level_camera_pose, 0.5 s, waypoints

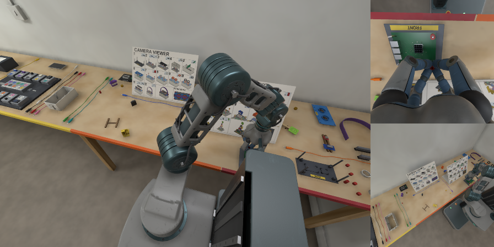R 305 655 395, 0 100 0, -50 0 87, 7, tips 0 -13 156, 13 0 156, 0 13 156, -13 0 156. Base. Head -74 50. Camera 720, 0 77 64, 100 0 0
R576664349500600500450500587007t500500500i500500500m500500500r500500500 B500500500 E500500

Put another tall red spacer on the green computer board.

R576666349500600500450500587000t500503498i494499497m501495498r506499497
